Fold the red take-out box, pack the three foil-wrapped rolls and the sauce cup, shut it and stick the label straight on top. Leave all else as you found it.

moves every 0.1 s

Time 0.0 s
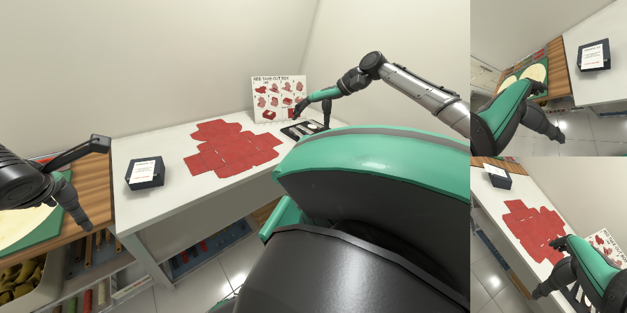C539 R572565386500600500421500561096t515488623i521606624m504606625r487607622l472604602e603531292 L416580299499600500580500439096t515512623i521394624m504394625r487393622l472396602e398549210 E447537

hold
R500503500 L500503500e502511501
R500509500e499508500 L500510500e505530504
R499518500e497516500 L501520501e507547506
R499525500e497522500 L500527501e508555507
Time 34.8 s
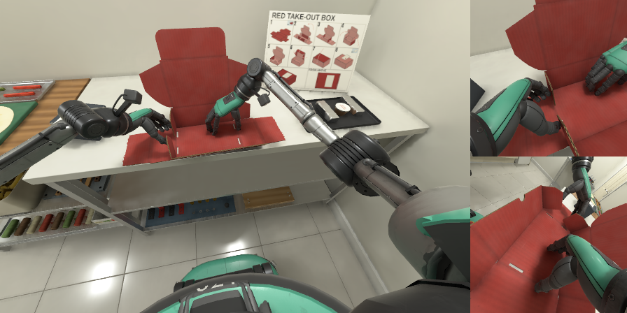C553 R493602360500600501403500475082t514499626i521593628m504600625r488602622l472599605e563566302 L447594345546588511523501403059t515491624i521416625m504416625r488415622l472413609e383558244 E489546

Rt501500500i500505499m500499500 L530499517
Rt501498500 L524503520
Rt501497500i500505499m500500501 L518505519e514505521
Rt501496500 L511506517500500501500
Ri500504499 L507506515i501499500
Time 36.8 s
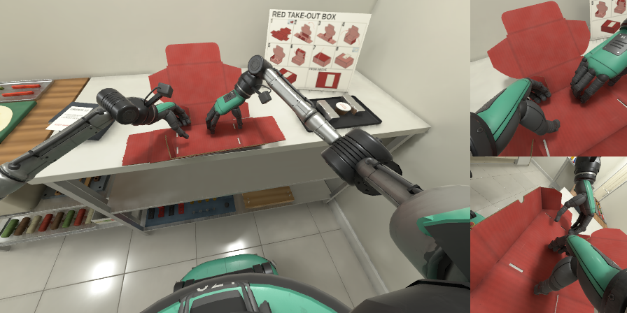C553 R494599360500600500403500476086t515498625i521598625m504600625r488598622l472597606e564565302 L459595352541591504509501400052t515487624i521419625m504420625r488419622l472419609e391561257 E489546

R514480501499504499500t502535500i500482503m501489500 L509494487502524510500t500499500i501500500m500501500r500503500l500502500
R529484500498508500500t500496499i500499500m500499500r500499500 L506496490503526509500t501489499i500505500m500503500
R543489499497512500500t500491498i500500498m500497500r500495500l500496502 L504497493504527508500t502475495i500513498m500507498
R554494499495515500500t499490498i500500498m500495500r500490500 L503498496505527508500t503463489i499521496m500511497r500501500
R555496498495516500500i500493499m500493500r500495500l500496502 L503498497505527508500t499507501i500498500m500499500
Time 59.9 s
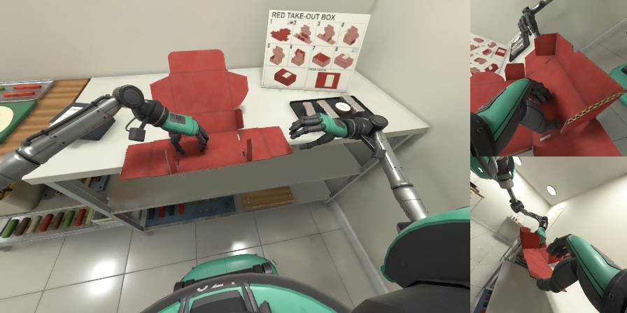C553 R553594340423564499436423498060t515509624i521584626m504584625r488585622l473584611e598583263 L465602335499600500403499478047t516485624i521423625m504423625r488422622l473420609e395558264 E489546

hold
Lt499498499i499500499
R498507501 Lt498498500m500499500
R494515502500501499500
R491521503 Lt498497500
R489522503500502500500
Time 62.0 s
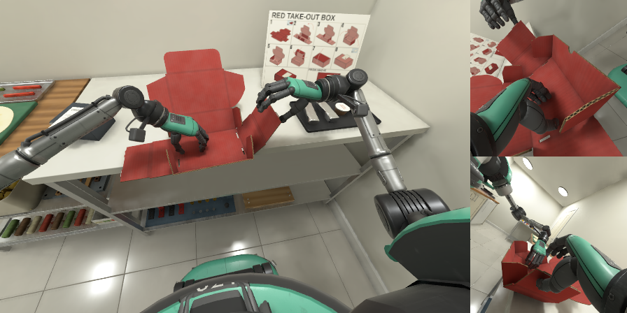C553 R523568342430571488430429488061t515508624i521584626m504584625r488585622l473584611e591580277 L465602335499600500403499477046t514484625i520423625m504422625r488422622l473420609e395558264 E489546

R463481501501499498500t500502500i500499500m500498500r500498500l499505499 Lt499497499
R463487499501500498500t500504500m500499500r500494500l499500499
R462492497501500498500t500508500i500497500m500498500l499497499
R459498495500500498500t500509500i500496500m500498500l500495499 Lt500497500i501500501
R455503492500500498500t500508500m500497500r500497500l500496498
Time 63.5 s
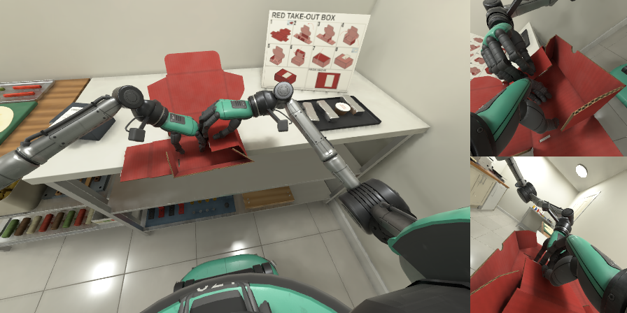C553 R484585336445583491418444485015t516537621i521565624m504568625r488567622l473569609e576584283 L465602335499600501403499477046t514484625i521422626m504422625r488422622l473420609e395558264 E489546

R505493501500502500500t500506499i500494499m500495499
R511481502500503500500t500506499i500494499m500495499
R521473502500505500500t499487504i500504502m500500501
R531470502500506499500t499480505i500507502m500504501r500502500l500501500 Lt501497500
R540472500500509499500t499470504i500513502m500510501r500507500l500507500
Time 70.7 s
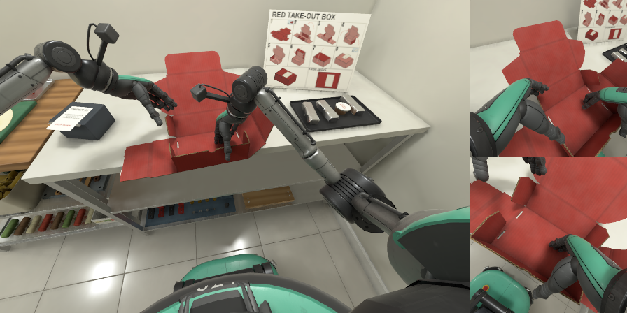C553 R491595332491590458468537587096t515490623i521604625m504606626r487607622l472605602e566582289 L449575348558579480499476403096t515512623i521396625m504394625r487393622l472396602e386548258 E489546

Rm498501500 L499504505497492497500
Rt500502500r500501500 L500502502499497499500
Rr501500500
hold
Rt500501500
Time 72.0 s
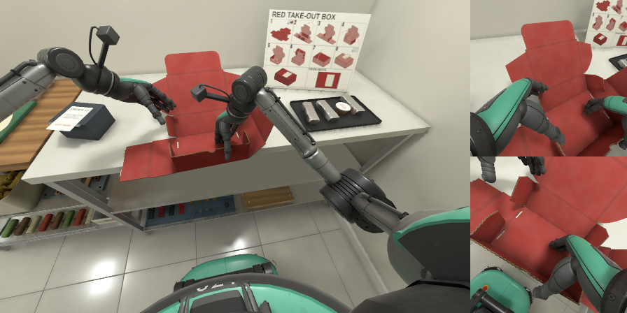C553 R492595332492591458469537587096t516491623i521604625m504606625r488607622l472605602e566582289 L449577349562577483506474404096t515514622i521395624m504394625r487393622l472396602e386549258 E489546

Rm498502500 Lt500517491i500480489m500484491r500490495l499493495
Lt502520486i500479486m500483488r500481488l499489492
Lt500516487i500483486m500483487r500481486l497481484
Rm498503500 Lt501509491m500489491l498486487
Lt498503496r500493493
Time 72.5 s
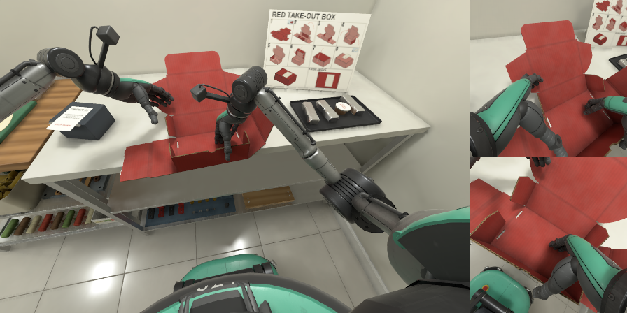C553 R492595332491590458469537587096t516491623i521604625m504606625r488607621l472605602e566582289 L449576349562577483506474403096t516536607i521372608m504371609r487371607l470380589e386549258 E489546

Lt500501499i500498498l499496495
Ll499496495
hold
Rt499501500
hold
hold
Rm498504500
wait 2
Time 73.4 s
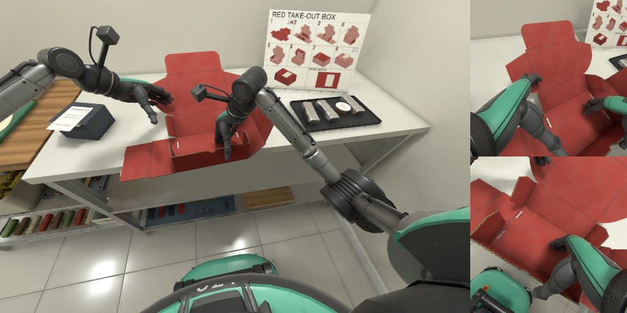C553 R492595332491590458469537587096t516491623i521604625m504606625r488607621l472605602e566582289 L449576349562577483506474403096t515536607i521370607m504370608r487369604l470377586e386549258 E489546

Rm499504500 L502506495t500498502i500503502m500503502r500502502l500501501
L503511490t500497502i500502501m500501500r500503503
L503513487t500488508i500507504m500504502
L504512487t500498501i500501500m500501500
Rr500498501 L503510489t500490506i500505503m500504502
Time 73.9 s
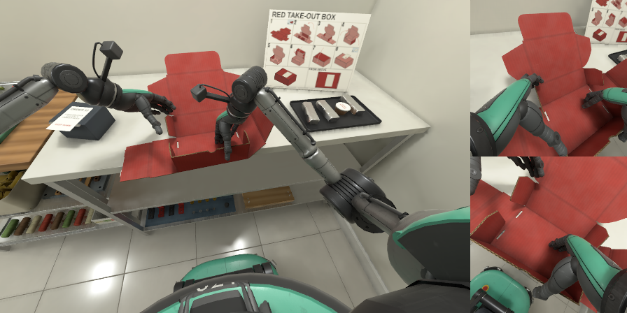C553 R492595332491590458469537587096t516491623i521604625m504606625r488607621l472605602e566582289 L451581343562577483506475403096t515529611i521375610m504373610r487372607l470380589e384550254 E489546

L503509491t500504498i500498500m500500502
L504504490501498500500t500497502i500501501m500501501
Rt498501500 L507501487503497501500t500488507i500506504m500504502
Rm499505500 L508500485505496501500t500504498i500499500m501500500
L508501485505496501500m500499500r501501501
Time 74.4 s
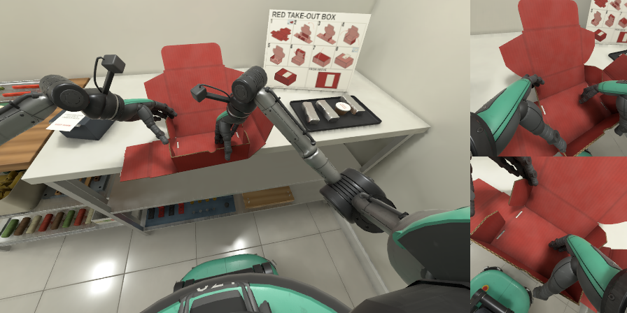C553 R492595332492591458469537587096t515492622i521604625m504606625r488607622l472605602e566582289 L454583337562578491511480403096t515525615i521377612m504375612r487372607l470380589e381550248 E489546

Rt499501501r499498500 L507502486505496501500t500511493i500495497m500497499r501502501
L508502487504496501500
L508503487504496502500
Rr500501500 L508504487504497501500m499500500r501502502
Rt500502500m499505500 L507506487505497501500
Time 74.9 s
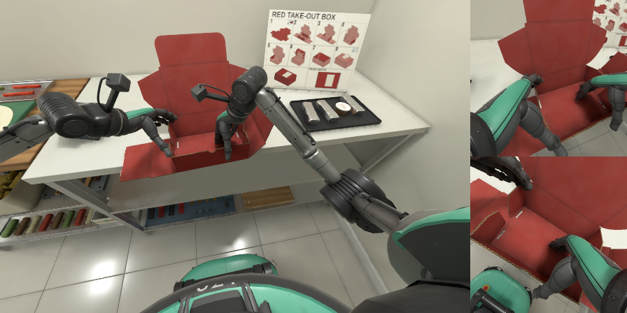C553 R492595332491590458469537587096t515490623i521604625m504606625r487606622l472605602e566582289 L457583331560580502518490402096t515533610i521374610m505372611r487371607l470380589e378549241 E489546

L507506488504497501500e496497490
L505504492502498501500m498501501r502503502
Rt500502501r501501500
Ll500498498
Rt500502501 L500501501500500499500m497501500r502503501
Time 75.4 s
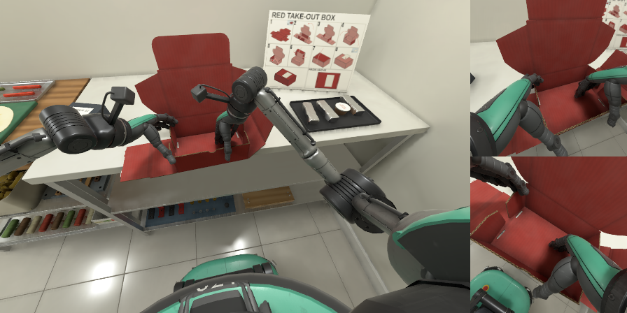C553 R492595332491590458469537587096t515491623i521604625m504607625r488607622l472605602e566582289 L459585328558581507521493402096t515533610i521374610m505373612r487372608l470379588e377549239 E489546

Rr500501499
Rt500502500
Rt500501500 Lr503503501
hold
Rt500501500 L501501501
hold
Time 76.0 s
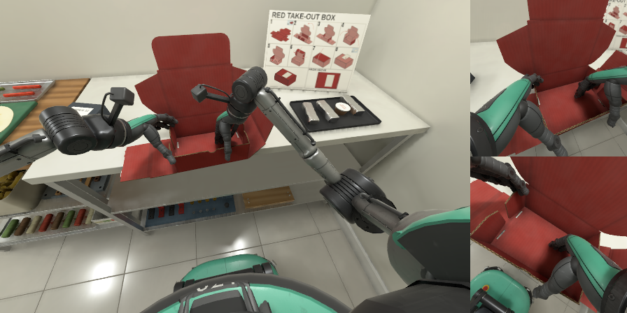C553 R492595332491590458469537587096t515491623i521604625m504606625r488607621l472605602e566582289 L459585328559580507521494402096t515533610i521374610m505374611r487373607l470378587e377549238 E489546

hold
Lm497499500
Rm499505499 L502503500501499501500r504502502
L505509499507494502500
L508515499512490504500
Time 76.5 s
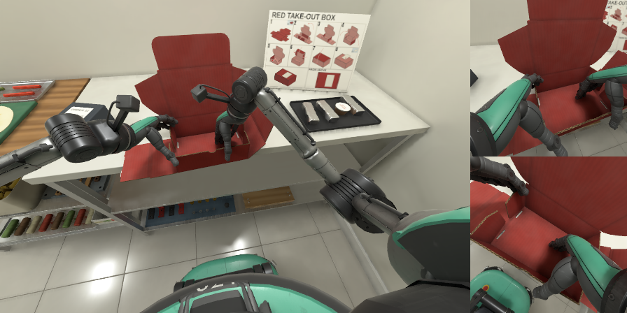C553 R492595332491590458469538587096t515491623i521604625m504606625r488607621l472605602e566582289 L460586328556581516526501403096t515533610i521374610m505372611r488372608l470378587e377550238 E489546

Rr500499501 L509520500514489504500
Rm499505500r500499501 L508518502512491503500m496501500
L505513502506495501500m495502500
Lm494502501r502504502
Rm499504500r500498501 Lt499499500m493503501
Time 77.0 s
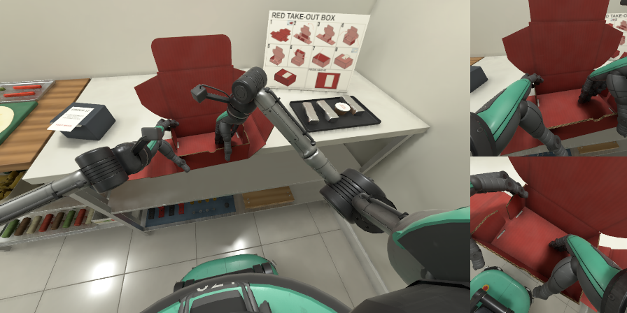C553 R492595332491590458469537587096t515492623i521604625m504607625r488608621l472605602e566582289 L462590329550579535536518408096t516534609i521374610m506372610r488372607l470378587e380558237 E489546

Rt500501500
Lt499499501m493503501
Rm499504500r500498501 Lm493503501
Rr499497501 Lt499498501m492503501
Lm492503502
Rm499504500
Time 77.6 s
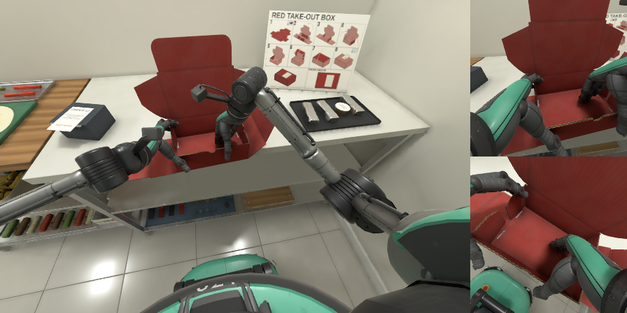C553 R492595332491590458469537587096t516492623i521604625m504607625r488608622l472605602e566582289 L462590329550579535536518408096t515533609i521374610m505373610r487373607l470378587e380558237 E489546

Rt500497500
Rt500496500m499504500 L500506501t500499501m492503502
Rr500497500 L500506500
R501502502499500500500t500498500 L500506499t500499501
R502495505501500500500
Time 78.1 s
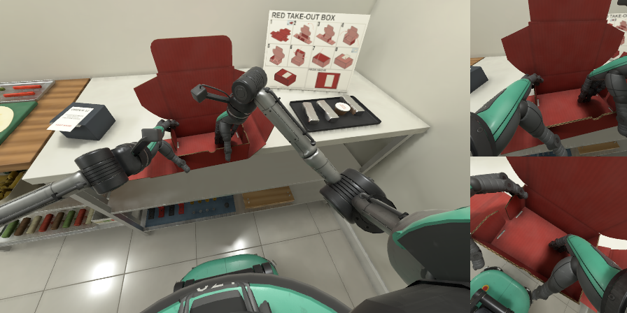C553 R492595332491591458468537587096t515488623i521604625m504607626r487605622l472605602e566582289 L462590329550579535536518408096t515532610i521374610m504373611r487373608l470378587e380558237 E489546

R503484507504500501500r500501500
R503473506507500502500t499505502i500499500m500498500r500499500l500499500
R505465501510497502500t500506502i500494501m501490500r500494500l501495503e509489508 Lr504503502
R509462496512494502500i500489500m501485500r500489500l501491504e521483510 Lt500501500
R517460493514488503500t500502500r500489500l500489505e531482506
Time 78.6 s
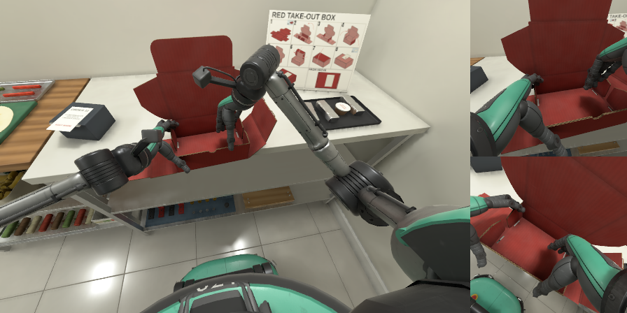C553 R494582334490595471464523590091t515492624i521596627m504601625r488599622l473599605e570578292 L462590328550579535536518408096t515533610i521374610m504373611r487373608l470378587e380558236 E489546

R525461492515483505500m500489500r500489500 Lm492503501
R532465494516479506500t500499500i500494499m500489500r500496500l500493503
R537471497516476507500i500495500m500495500r500496500l500495501
R542479504515474509500i500495500m500495500r500496500 Lt500499500r505503501
R545486512514473511500t500509502m500499500l500499500 Lm491503502
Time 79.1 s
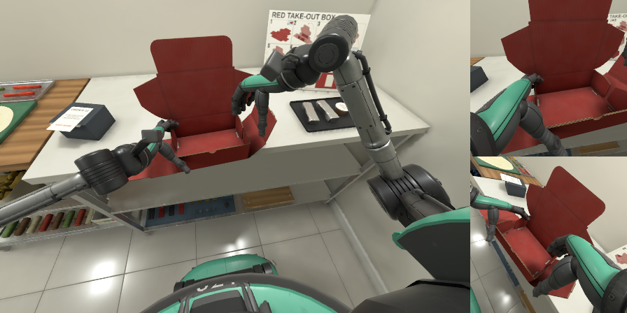C553 R510565333485599494432494573080t515492624i521587625m504588625r488588622l472587609e590574285 L462590328550579535536518408096t515534609i521374610m504373611r487373608l470378587e380558236 E489546

R546493518512473512500t500501500r500500499
R546496522511473512500t500504500i500499500m500498500r500499500e514507477
R544500523511473512500t500507499e503507488
R540504524511473512500t500510499m500499500e495505499
R533513524509472513500t500509499
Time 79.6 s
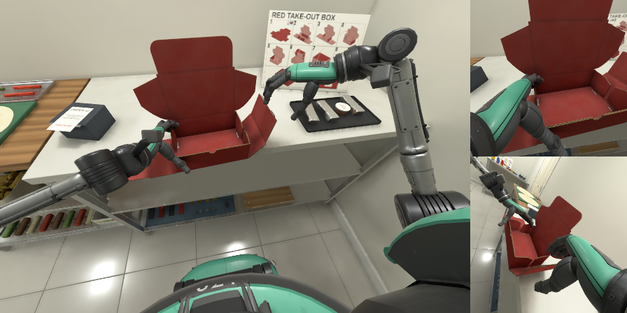C553 R532563343463593502412464531068t515503625i521585625m504585625r488586622l472588609e597577276 L462590328550579535536518408096t515534609i521374610m504373612r487373607l470378587e380558236 E489546

R524522525507472514500t500510501i500493500m500496500 Lt499499501m491503501
R514533524505473514500t500499500i501500500m500500499
R507540524504474513500t500501500i500501500m500501500 Lr506503502
R502538520503478511500m500502500 Lt500499501
R500529515502483509500e486486523
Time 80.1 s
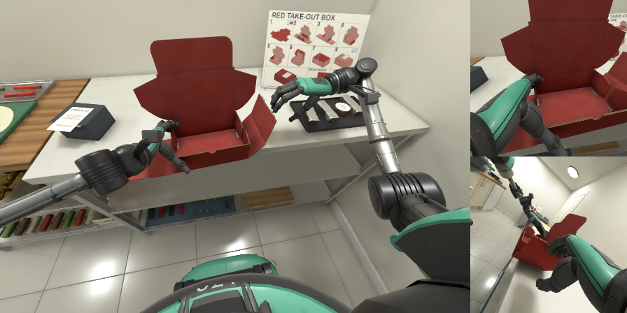C553 R539578353443581489420442487062t515508624i521585625m504585625r488586622l472588609e586575287 L462590328550579535536518408096t515533610i521374610m504373611r487373608l470378587e380558236 E489546

R500517509501490505500e495488514
R501508504 Lt500499500
R500502501
hold
hold
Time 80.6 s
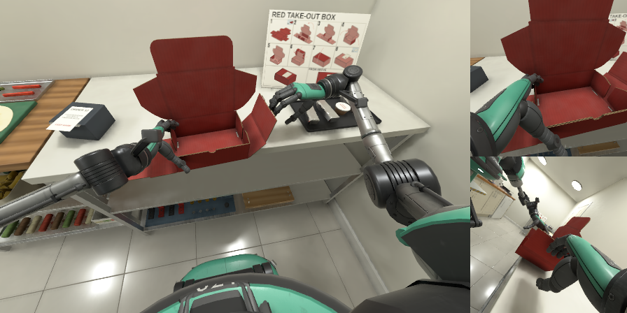C553 R539582355440579484424438479062t515508624i521585625m504585625r488586622l472588609e585572290 L462590328550579535536518408096t515533609i521374610m504373611r487373608l470378587e380558236 E489546

hold
R490499499499500501500 Lr507503501
R480497497499500502500 Lm491503500
R472495495
R471492495501500500500
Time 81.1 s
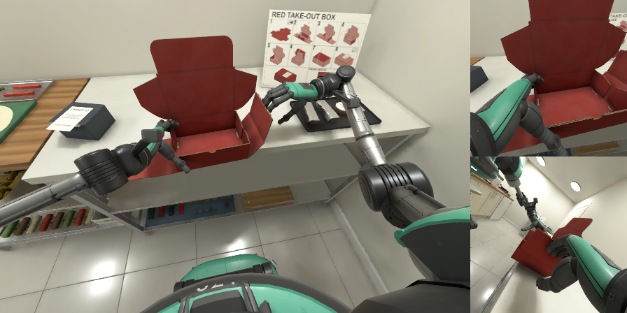C553 R531580353439578484425437480062t515508624i521585625m504585625r488586622l472588609e583574290 L462590328550579535536518408096t515533609i521374610m504374611r487373607l470378587e380558236 E489546

R470492493501500498500 Lm491502501
R471493493500500497500
R470497493500500497500
R470500493501500497500
R471504493501500496500
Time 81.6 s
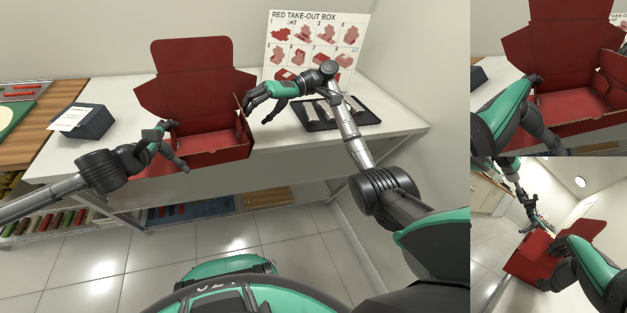C553 R516578349444581485422442479062t515508624i521585625m504585625r488586622l472588609e579577289 L462590328550579535536518408096t515533609i521374610m504373611r487372607l470378587e380558236 E489546

R471507493501501496500
R472510494502500495500
R474513495502500493500 Lr507504502
R479514496503500490500i501502500 Lt500500501m491502502
R485515497503501487500i500501500 Lt500500501
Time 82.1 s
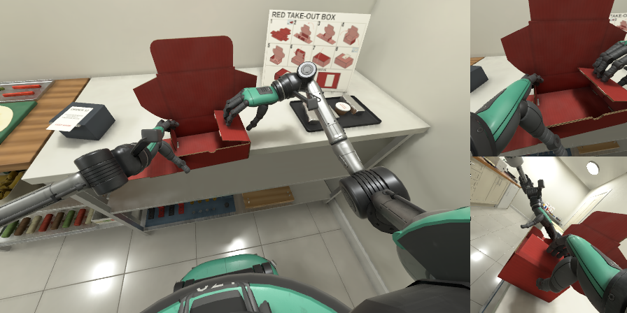C553 R504584346455589488415453477061t515508624i521585625m504584625r488586622l472588609e575579289 L462590328550579535536518408096t515533610i521374610m504373611r487373607l470378587e380558236 E489546

R492513499504501484500 Lt500501500
R496512500505500482500m500502501 Lr508504502
R499510501505500482500
R500510501505500482500
R501508501504500484500 Lm490502501
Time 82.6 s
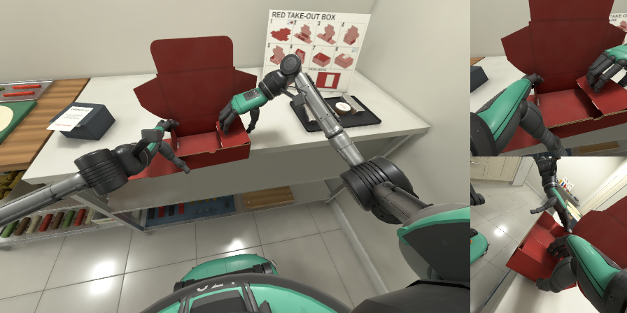C553 R503590346484599496405483474063t515508624i521586625m504587626r488586622l472588609e575575292 L462590328550579535536518408096t515534610i521374610m504373612r487373608l470378587e380558236 E489546

R502508501503500487500m500499500 Lt500499499
R502506501502500492500
Lt500499500m490502500
Ri500499500 L500505502
Rm500498499 Lt499500500m494503501r505504503l500501501
R500502502t500503500m500500499r500497500l500498500 Lt500497502i500503502m498503502r501507506l501505505
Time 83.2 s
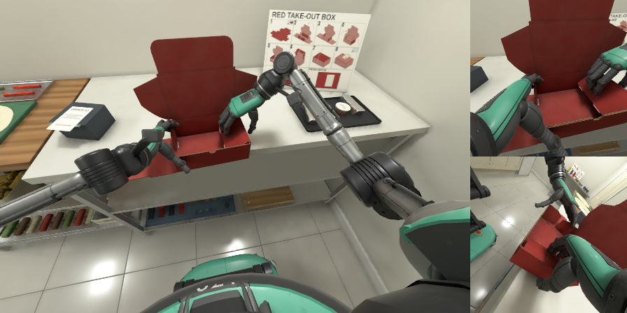C553 R504591346493600499404493474063t515508624i521586625m504586625r488586622l472588609e575573294 L462590328550579535536518408096t515534608i521374610m504373611r487372608l470378588e380558237 E489546

R500508503500500498500t500508500i500496500m500498500r500495500l500495500 Lm499503502r501507505
R499513503501500496500m500498500 Lt500496503m499503502r500507505l501504504
R498512502501500495500t500507500i500495500m500497500r500496500l500496500 Li500502501
R497507502501501495500t500505499i500495500m500496500r500496500l500496500
R497505501501501495500t500505499i500495500m500496500r500496500l500496500 Lt500498501
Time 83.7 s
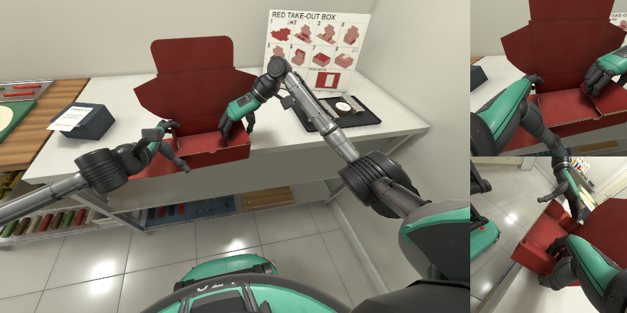C553 R504595347500600500403500475049t516518624i521581625m504583625r488579622l472580609e574573294 L462590328550579535536517408096t515532610i521377612m507373612r486376611l472383592e380558237 E489546

R498507501502500495500i500495500m500496500r500496500l500496500 Lt500499500i500499499
R499507501501500495500t500503500i500495500m500496500r500496500l500497500 Lt500500499
R500508501501500495500t500503500i500495500r500496500l500497500 Li500498499m497502501
R501508501501500495500t500503500i500496500m500497500l500497500 Lt500499501i500499500
R502508501501500495500t500504500i500496500m500497500r500497500l500497500 Lt500496503i500501501m497503501
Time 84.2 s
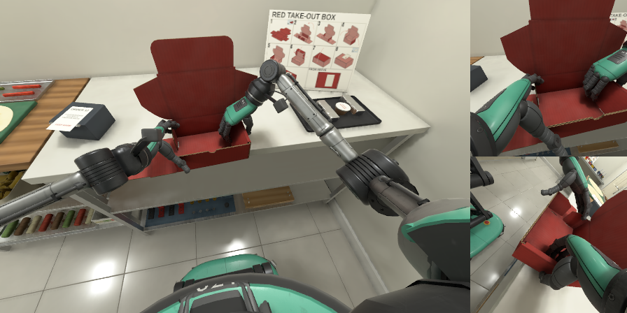C553 R504599347508600502404509475039t516523624i521575625m504578625r488574622l472575609e573573295 L462590328550579534536517408096t516533609i521376611m508374612r486376611l472383593e380558237 E489546

R503506501501500497500i500496500m500497500r500497500l500497500
R503505502t500503500i500496500m500497500r500497500l500497500
R504503502t500503500i500496500m500497500r500497500l500497500
R504501502t500503500i500496500m500497500r500497500l500497500
R504500502t500503500m500497500r500499500l500497500 Lt499498501
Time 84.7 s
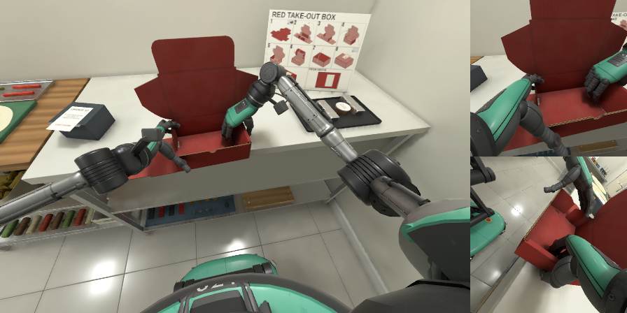C553 R506600347510599503404510475031t516527624i521572625m504573625r488571622l472571609e574573295 L462590328550579534536517408096t516531610i521377612m508374612r486376612l472383593e380558236 E489546

R504499502t500503499i500495499r500498499 Lt499500501i500499500
Rt500504499i500494499m500497500l500498500 Lt499501499i500499499m496502501
Rt500505499m500496499l500498500
Rt500506499i500493499r500499500 Lm496502502r501504502l500501501
Rt500507498i500493499
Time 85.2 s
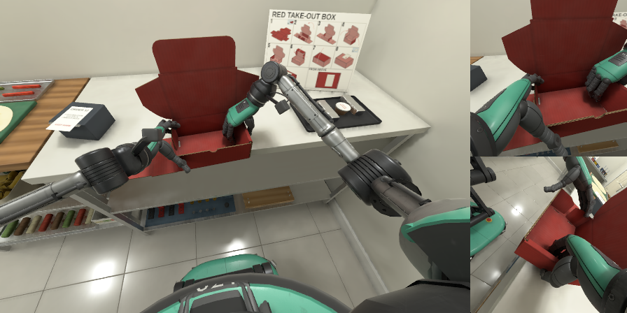C553 R506600348510599503404510475027t516529623i521571625m504571625r488570621l472568609e574573295 L462590328550579534535517408096t516533609i521376611m508374612r486377612l472384593e380558237 E489546

Rt500509498i500492499m500496499l500499500 Lt499497502i500501501m496503502
Rt500510497i500492498r500498500 Lt499496503i500502502
R501500501t501510497i500491498m500495499
Rt501512497i500490498l500499500
Rt501513497m500495499r500497499
Ri499489498
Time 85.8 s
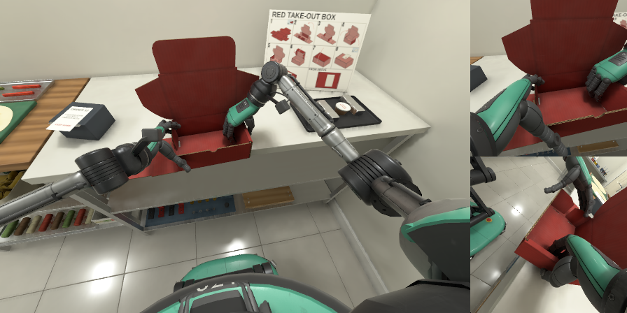C553 R506600348510599503404510475026t516530623i521570625m504571625r488569622l472567609e574573295 L462590328550579534535517408096t516530611i521378613m508375613r486377612l472384593e380558236 E489546

R501500500t501515495i499488497m500494498l500499500 Lt499501500i500499500
Rt501517495i499487497m500493498 Lt499501499i500499499
Lt499502499i500499499
R501500499500502500500t502518494i500486497m500493498l500499500 L498504502498502499500m496502502r502504502
R501500497500504500500t502519493i500486496m500493498r500498500 L497504504498504499500
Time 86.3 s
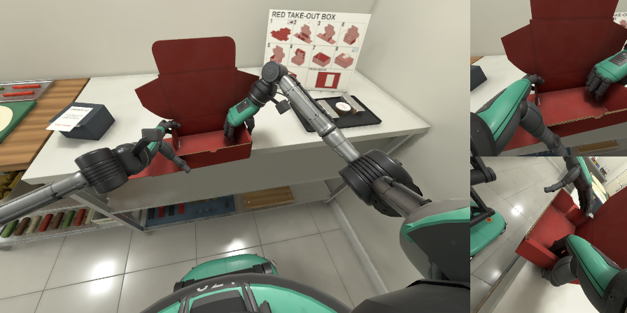C553 R507600347510599503404510475021t516532623i521568625m504568625r488568621l472566609e575573294 L462590328551579534535517408096t515532610i521377612m508376613r486378612l472384593e380557236 E489546

R500500496500505500500t502520493i500486496r500498500l500498500 L496503505499505499500
R500500497500505500500t501514496i500491498m500496499r500499500l500499500 L497503505499504499500
R500500498500503501500t500503500i500499500m501500500r500501500l500501500
R501499500499501502500t500497500i500502500m500502500 L499503502498501499500r502503502
R501499500499500502500t500498500
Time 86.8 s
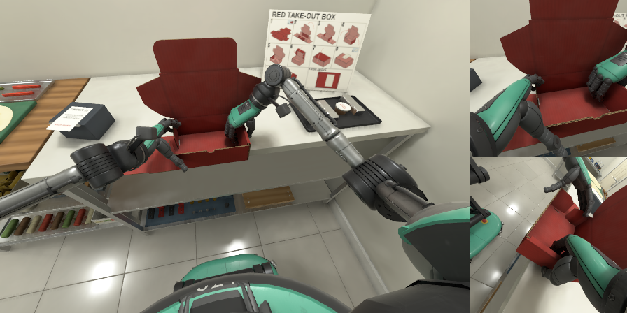C553 R507600346509600502402509482018t515534623i521567625m504567625r488567621l472565609e577574293 L461590330552579531529517406096t515533610i521377612m508376614r486378613l472384593e379556236 E489546

R502498501499500503500r500499500 Li500499500
R502496501500500503500r500499500
R502492501499500504500m500498500
R501484500499500504500
R500474500499500504500
